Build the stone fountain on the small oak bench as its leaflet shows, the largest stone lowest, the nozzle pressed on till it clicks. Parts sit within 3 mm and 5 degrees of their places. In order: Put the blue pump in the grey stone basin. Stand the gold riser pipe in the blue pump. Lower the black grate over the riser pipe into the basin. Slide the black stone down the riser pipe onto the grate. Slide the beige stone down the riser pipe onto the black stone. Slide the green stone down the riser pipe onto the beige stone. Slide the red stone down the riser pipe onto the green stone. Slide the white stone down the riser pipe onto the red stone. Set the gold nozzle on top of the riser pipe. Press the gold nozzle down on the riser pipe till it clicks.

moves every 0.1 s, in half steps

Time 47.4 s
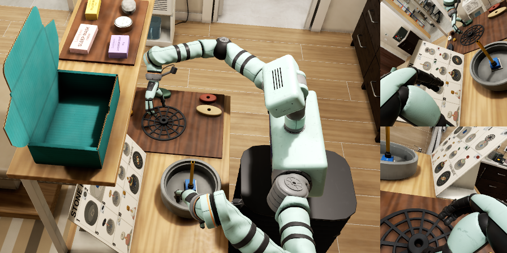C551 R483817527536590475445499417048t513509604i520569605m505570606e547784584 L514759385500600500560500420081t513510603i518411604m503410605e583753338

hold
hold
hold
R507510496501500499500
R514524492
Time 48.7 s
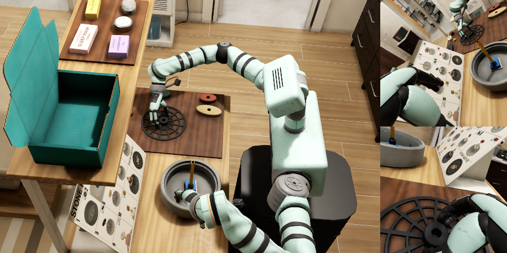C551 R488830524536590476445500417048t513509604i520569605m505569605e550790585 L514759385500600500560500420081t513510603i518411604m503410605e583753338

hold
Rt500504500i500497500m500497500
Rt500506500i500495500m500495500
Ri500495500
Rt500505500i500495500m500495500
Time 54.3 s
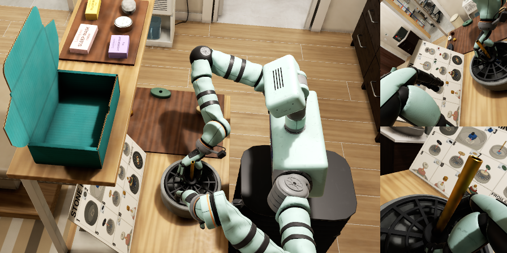C551 R516817445507591458401500483029t513516604i520559605m506558605e524758539 L514759385500600500560500420081t513510603i518411604m503410605e583753338

R501522501
R501510501
hold
hold
Rt501507499i500497499m500497499
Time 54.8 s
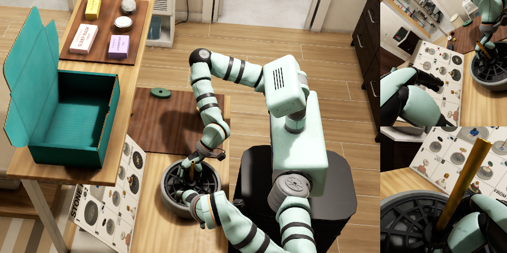C551 R516819445507591458401500483030t513516604i520559605m506558605e523761539 L514759385500600500560500420081t513510603i518411604m503410605e583753338

Rt499500500i500499500m500499500
Rt500499500i500501500m500501500
Rt500498500i500502500m500502500
Rt500498500i500503500m500503500
Rt500498500i500503500m500504500
Rt500494500i500508500m500511500
Rt500496500m500513500
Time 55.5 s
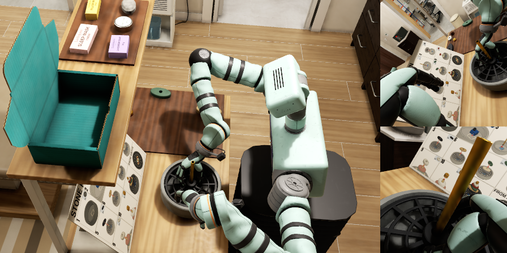C551 R516819445507591458401500483041t513511604i520565605m506564604e523761539 L514759385500600500560500420081t513510603i518411604m503410605e583753338

Rm499513501
Rm499509501
hold
hold
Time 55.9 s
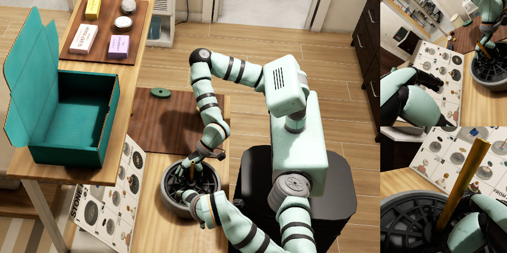C551 R516819445507591458401500483048t513509604i520568605m505572605e523761539 L514759385500600500560500420081t513510603i518411604m503410605e583753338

R503488503m500503501
R501470507m500502501
R497454523m500497500
R494446548m500495500
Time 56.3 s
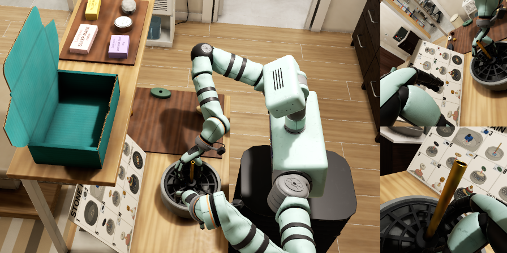C551 R515812449507591458401500483049t513509604i520568605m505573605e525757542 L514760384500600500560500420081t513510603i518411604m503410605e583753338

R484450569t500494500i499507500m500502499
R466462582t500488500i499513500m500509500
R446476582501498499500t500488500m500511500
R429490576i500508500
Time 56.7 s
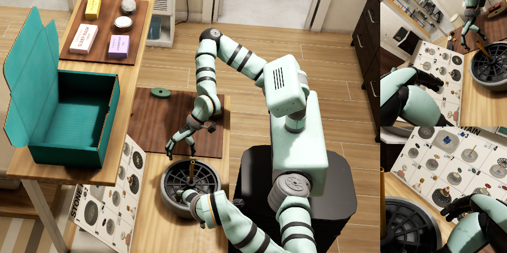C551 R505805466508591458402500482069t513499604i520580605m505580605e532754560 L514759385500600500560500420081t513510603i518411604m503410605e583753338

R423498570
R421500568501498501500
R421500570e520514534
R422502572
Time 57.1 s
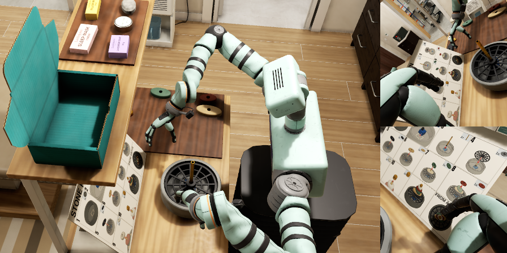C551 R487806480508591459402500481073t513496604i520582605m505582605e538758570 L514759385500600500560500420081t513510603i518411604m503410605e583753338

R422506569
R422506569501500501500
R422508569
R422508569501498501500
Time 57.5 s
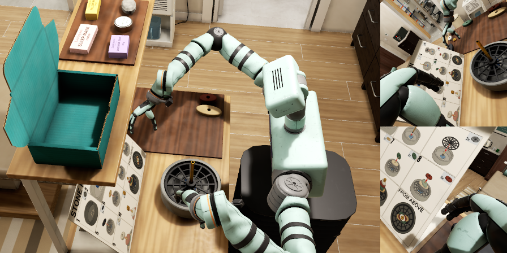C551 R469808495509591459402501481073t513496604i520582605m505582605e538763573 L514759385500600500560500420081t513510603i518411604m503410605e583753338

R422512569
R423516568
R425520566
R428528563
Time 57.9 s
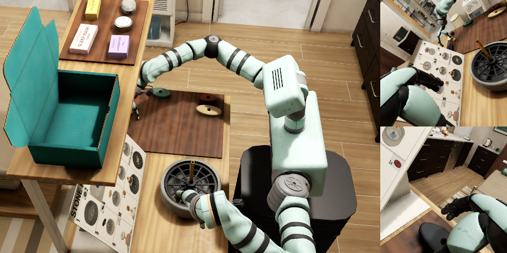C551 R451813510509591460402501480073t513496604i520582605m505582605e535771570 L514759385500600500560500420081t513510603i518411604m503410605e583753338

R439530552
R457524537501500501500
R477514523
hold
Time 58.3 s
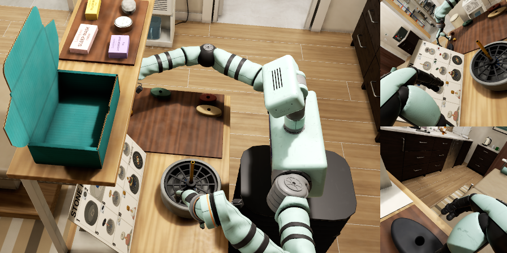C551 R443818517509591460402501479073t513496604i520582605m505582605e531777565 L514759385500600500560500420081t513510603i518411604m503410605e583753338

R501498501500500503500
R503496500
hold
hold
R504508493
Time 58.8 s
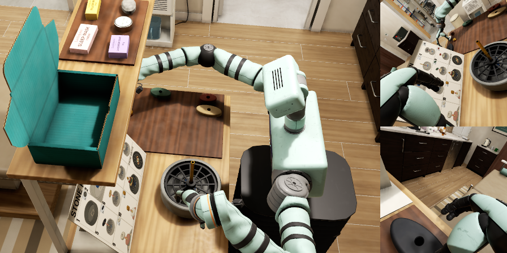C551 R443818517508591460402500479073t513496604i520582605m505582605e531778565 L514759385500600500560500420081t513510603i518411604m503410605e583753338

R504522484
R506532480
R509538480
R507534487e493512490
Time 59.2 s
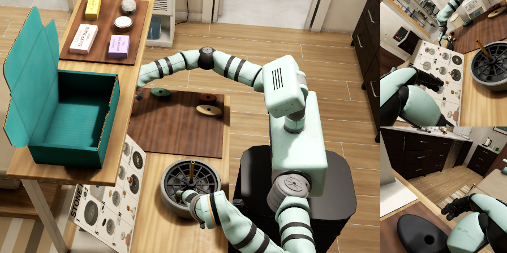C551 R443825512509591460402500479073t513496604i520582605m505582605e530781564 L514759385500600500560500420081t513510603i518411604m503410605e583753338

R504526493
R504522499
R504520501
hold
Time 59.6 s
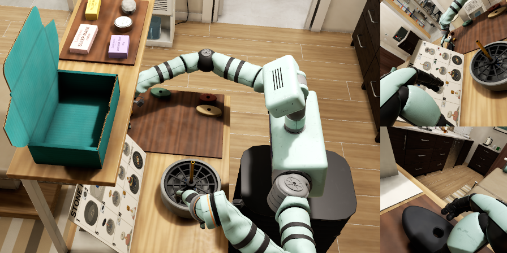C551 R444831512508591460402500479073t513496604i520582605m505582605e530783563 L514759385500600500560500420081t513510603i518411604m503410605e583753338

R501500501
hold
Rt500506500i500494500m500495500
hold
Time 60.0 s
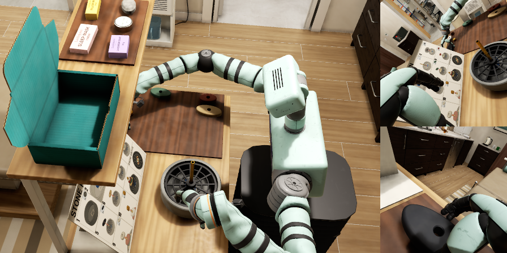C551 R443831512508591460402500479068t513499604i520580605m505581605e530783563 L514759385500600500560500420081t513510603i518411604m503410605e583753338

Rt500506500i500494500
Rt500506500i500494500m500495500
Rt500506500i500494500m500495500
Rt500506500i500494500m500495500
